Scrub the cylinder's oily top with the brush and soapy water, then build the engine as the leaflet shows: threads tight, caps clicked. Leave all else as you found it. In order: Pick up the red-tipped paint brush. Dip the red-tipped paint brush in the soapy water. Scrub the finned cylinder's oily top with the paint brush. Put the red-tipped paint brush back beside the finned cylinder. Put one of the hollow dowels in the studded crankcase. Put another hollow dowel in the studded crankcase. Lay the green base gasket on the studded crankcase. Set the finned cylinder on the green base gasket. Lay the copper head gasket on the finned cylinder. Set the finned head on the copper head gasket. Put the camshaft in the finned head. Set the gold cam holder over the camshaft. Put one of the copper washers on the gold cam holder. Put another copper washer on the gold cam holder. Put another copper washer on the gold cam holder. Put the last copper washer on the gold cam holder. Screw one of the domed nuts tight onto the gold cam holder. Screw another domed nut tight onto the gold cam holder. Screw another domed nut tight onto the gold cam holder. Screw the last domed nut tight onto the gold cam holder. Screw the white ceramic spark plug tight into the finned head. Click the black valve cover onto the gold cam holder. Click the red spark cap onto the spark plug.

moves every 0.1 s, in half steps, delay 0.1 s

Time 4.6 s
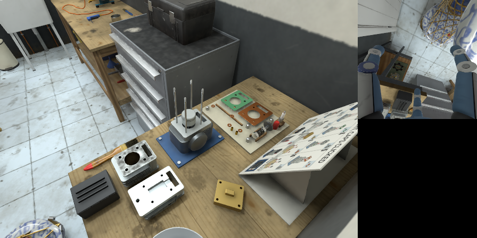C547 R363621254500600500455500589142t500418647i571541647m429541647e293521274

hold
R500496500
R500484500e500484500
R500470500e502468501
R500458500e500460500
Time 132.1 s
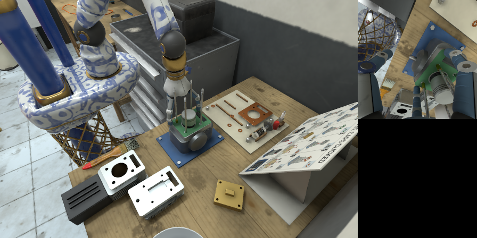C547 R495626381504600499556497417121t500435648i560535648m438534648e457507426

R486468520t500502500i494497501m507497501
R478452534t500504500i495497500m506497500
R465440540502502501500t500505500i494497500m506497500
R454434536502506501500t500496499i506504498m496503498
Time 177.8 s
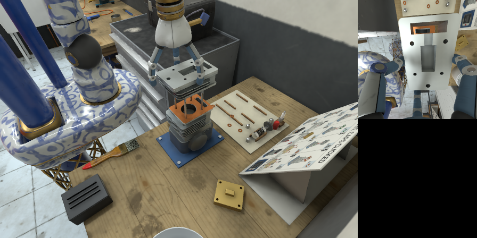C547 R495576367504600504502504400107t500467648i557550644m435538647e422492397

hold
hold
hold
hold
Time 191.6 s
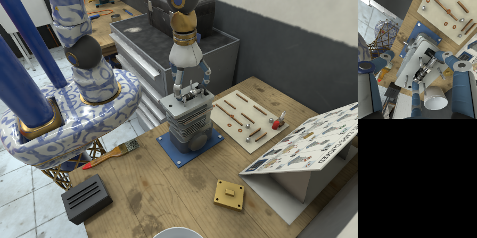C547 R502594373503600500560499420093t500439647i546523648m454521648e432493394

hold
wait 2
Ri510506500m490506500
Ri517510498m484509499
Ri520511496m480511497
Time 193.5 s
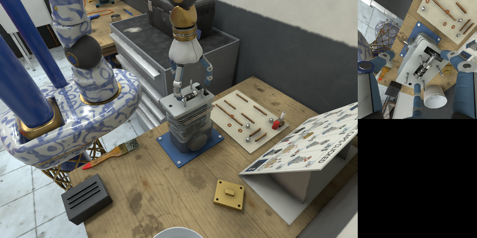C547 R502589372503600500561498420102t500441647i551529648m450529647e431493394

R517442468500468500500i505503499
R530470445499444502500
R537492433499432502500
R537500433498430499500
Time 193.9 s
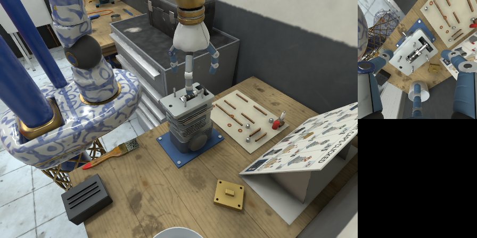C547 R507579364502600501582499442111t500436647i555532647m445532647e432493393

R536504434498430499500e542516458
R534510434498432499500
R534516434498432499500
R535522436498430499500
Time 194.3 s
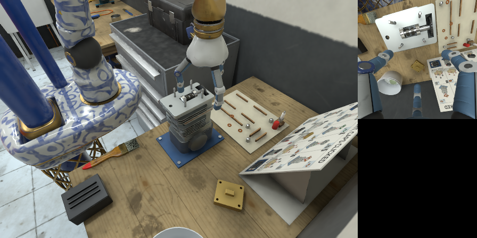C547 R514580349501600501600499491111t500436647i555532647m445532647e442497384

R535528436498430499500
R536532434498432499500
R534540434498432499500
R533550436499432497500
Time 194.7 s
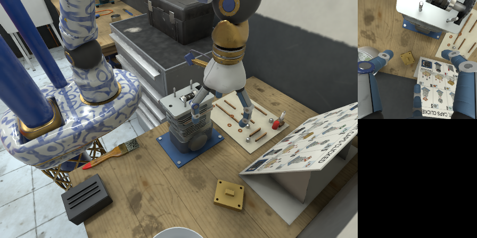C547 R522587335500600501590499543111t500436647i555532647m445532647e452503373

R535564436499432497500
R535576436498432499500
R531592441498438499500
R527606451498446499500
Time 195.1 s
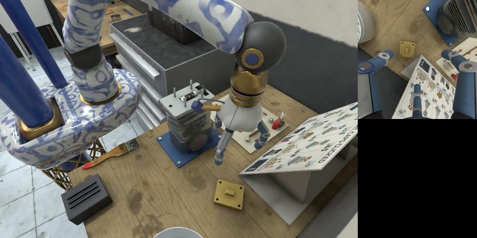C547 R530602321499600501557499582111t500436647i555532647m445532647e461515360

R521612463499458497500
R514610475499472497500
R507592488498484499500
R503568497498492499500
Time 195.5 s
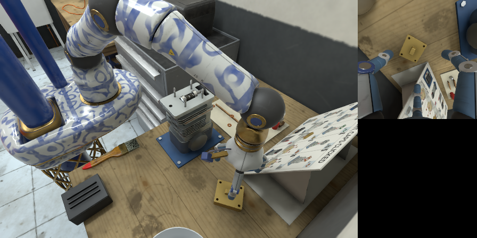C547 R534625313499600502532499595111t500436647i555532647m445532647e469530350

R502546501
R500530500m498501499
R500516500m497500499
Rm497500499
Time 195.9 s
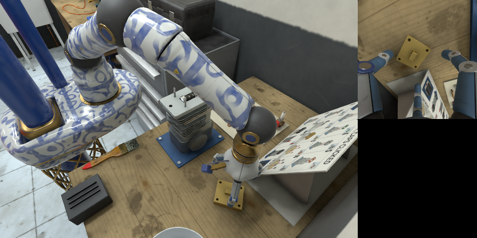C547 R534635312500600501530499595110t500436647i555532647m447532647e471535348

Rm497500500
R502500501
hold
hold
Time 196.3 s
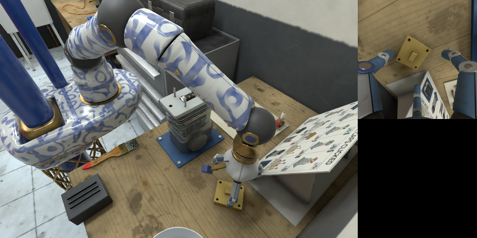C547 R534635313500600501530499595112t500436647i555532647m444532647e472536348

hold
R496518494498502499500m501500500
R494538487
R495550490
R499554497
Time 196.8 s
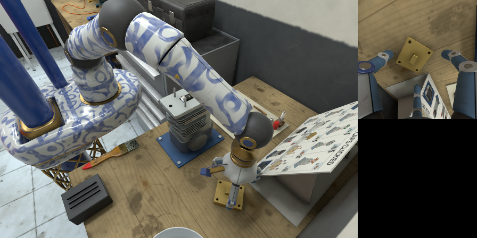C547 R534639311500600500531500595112t500436647i555532647m444532647e472538347

R500542500
R500528500
R497514501
R499504502
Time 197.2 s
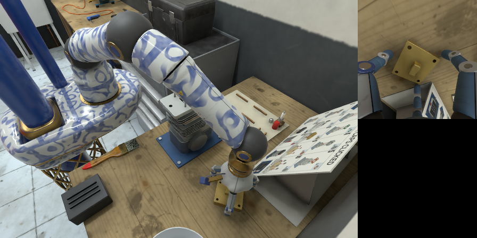C547 R533649311500600500531500595112t500436647i555532647m444532647e474543345

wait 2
R500500500t500502500i498499500m502499500
Rt500504500i496498500m504498500
Ri496498500m504498500
Rt500503500i496498500m504498500
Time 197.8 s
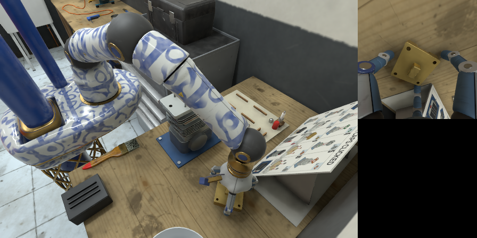C547 R533649311500600500531500595107t500439647i553530647m447531647e474543346

Ri496497500m504498500
Rt500502500i496497500m504497500
Rt500502500i496497500m504497500
Rt500503500i495498500m504497500
Rt500503500i500501500m505498500
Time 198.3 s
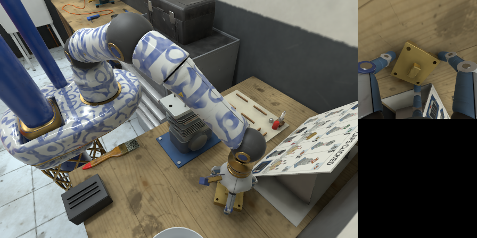C547 R533649311500600500531500595097t500442647i548527647m452527647e474543346

Rt500504500i500501500m501500500
hold
Rt500503500
Rt500503500
Rt500503500
Rt500498500
Rt500508499i486492499m514492499
Rt500520497i472484496m528484495
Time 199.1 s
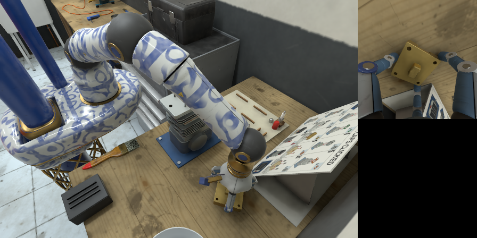C547 R533649311500600500531500595093t500447647i549528646m453527647e474543346

Rt500529494i462478490m538479489
Ri462480490
Ri462483489m538484489
Rt500518495i460486488m539486488
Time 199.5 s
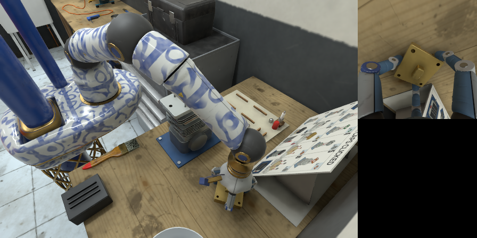C547 R533649311500600500531500595079t500458646i547522647m455521646e474543345

Rm539487488
Rt500517496i460487488
R500496500m540488488
R500484500
R500470500t500516496i459487488m541488488e488484498
R496456499500502500500i459488489m540488488
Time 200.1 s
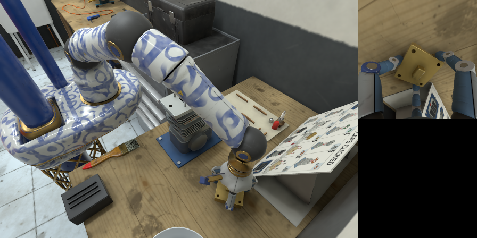C547 R534647311500600500531500595079t500458646i546522647m455521646e474542346

R493442495
R490420498500504500500t500515496i460489489m540490488
R485400499500508500500
R480390503500514500500t500514497i460489489
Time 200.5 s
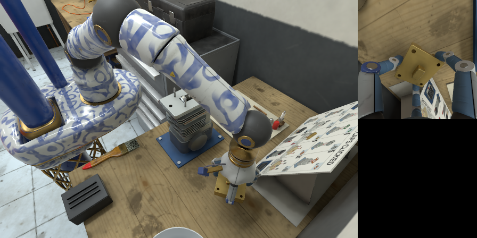C547 R532632310500600500533500594079t500459646i546523647m455522646e470535347

R476388508500522500500t500513497i459490489
R475390516500530500500m540490488
R471392521502538501500t500512498
R466396532502548501500i459490489m540491489
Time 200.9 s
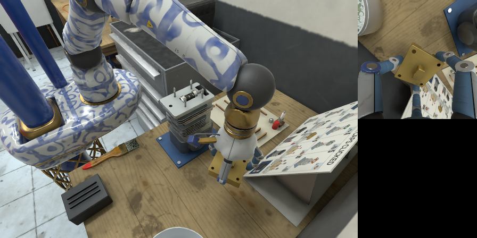C547 R526609313501600499551500586079t500459646i546524647m455522646e462521353

R463402541501558503500t500511498
R460414549501564503500m541491489
R461428551500568500500t500510498i459490489
R464442555500572500500i459491489m541492488
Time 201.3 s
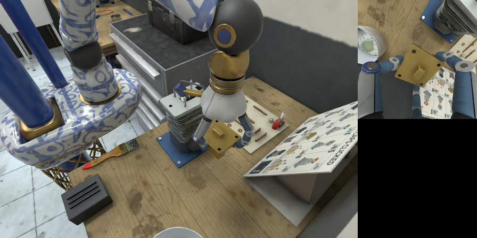C547 R518589322501600499583500556080t500459646i546524647m455522646e453508365

R465454557502572501500m542492488
R466464560501572503500t500509498
R466472560501572503500i458491489m542492488
R470482561502570501500t500508498m542492488
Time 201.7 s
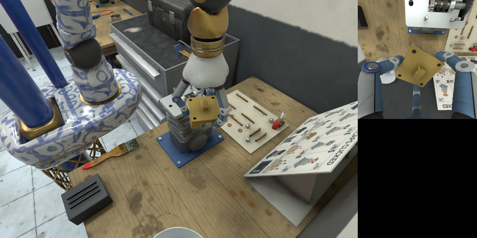C547 R510580335500600499600500505080t500459646i546524647m455523646e445499378

R472488562502570501500i458492489m542493488
R476494564500570500500t500507499
R477500566500570500500
R482506570502570501500t500506499
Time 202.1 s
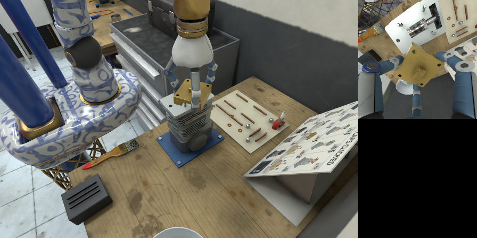C547 R503578351500600498585499447080t500459646i546525647m455524647e435494389

R489512569502566501500m542493488
R501518558502550501500i457493488
R511518543500532500500
R509512521500516500500
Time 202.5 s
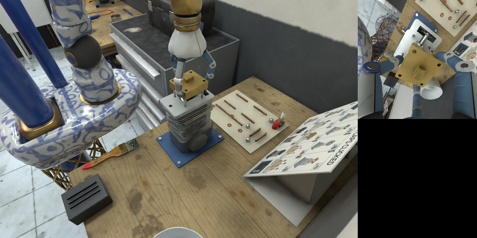C547 R503581362500600499560499420080t500459646i546525647m455524647e432493393

R502502505
hold
hold
R495504507501498498500
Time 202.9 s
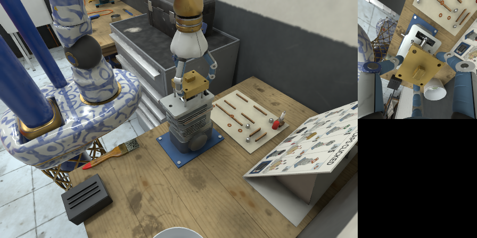C547 R504582364500600499557499418080t500459646i546525647m455524646e432493393

R489508511501496498500
R492508510
R499508504
R500510500
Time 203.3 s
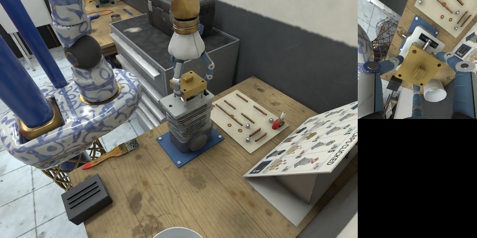C547 R502584366501600499558499419080t500459646i546525647m455524646e431493394

R498508499
hold
R500500500
hold
hold
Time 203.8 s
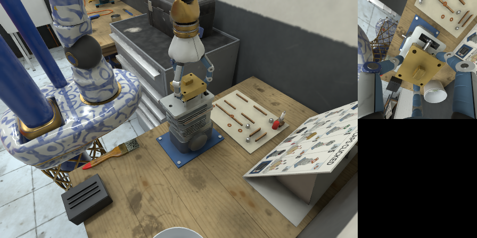C547 R502586366501600499558499419080t500459646i546525647m455524646e432493393

R499506502
R499514502
R502516501499502497500
R500516500
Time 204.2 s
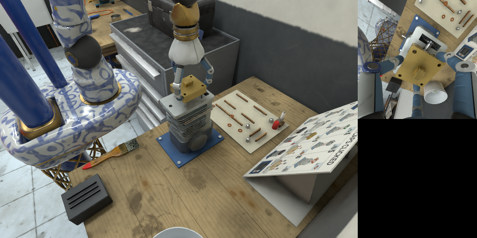C547 R502589366501600499558499419080t500459646i546525647m455524646e432493393

R500512500
R500510500
R500510500
R500510500
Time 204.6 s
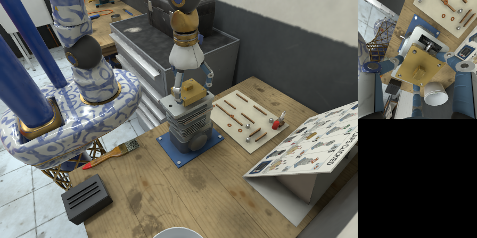C547 R502592366502600499557498418080t500460646i546525647m455524646e433493393

R500508500t500505499
R500508500
hold
hold
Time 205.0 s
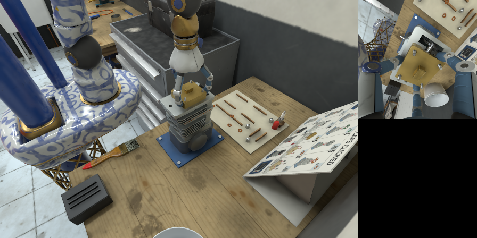C547 R503594366502600499557498418080t500459646i546525647m455524646e434493392

R500502500t500504499i467490493m534490492
Rt500501499i489497499m511497499
Rt500499500i500501500m500501500
Rt500499500i501501500m499501500
Rt500498500i501502500m499501500
Rt500498500i501502500m499501500
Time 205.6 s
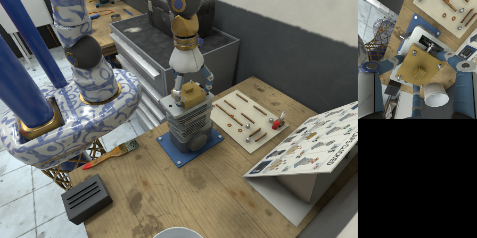C547 R503594366502600498557498418084t500458646i548526646m453524646e434493392

Rt500493500i504504500m496504500
Rt500486500i508506500m492507500
Ri506505500m494506500
Rt500492500i502502500m498502500
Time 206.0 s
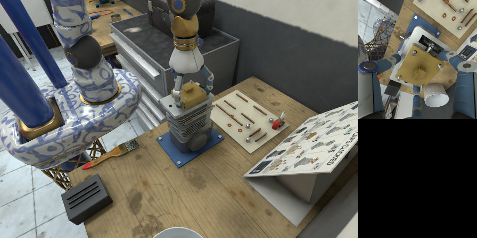C547 R503594366502600499557498418096t500450646i553529647m449528647e434493392

Ri498499500m502499500
Ri496498500m503499500
Ri496498500
hold
Ri498499500
